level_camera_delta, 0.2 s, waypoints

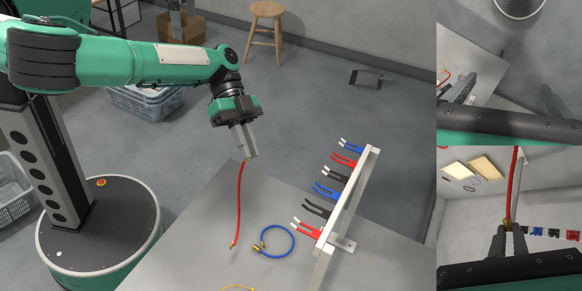R 64 543 551, 31 54 -78, 80 30 52, 13. L -89 417 896, 0 100 0, 22 0 98, 110. Camera 1713, 0 69 73, 100 1 0

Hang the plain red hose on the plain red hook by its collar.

R557488511486492476487 L500500499500500500500
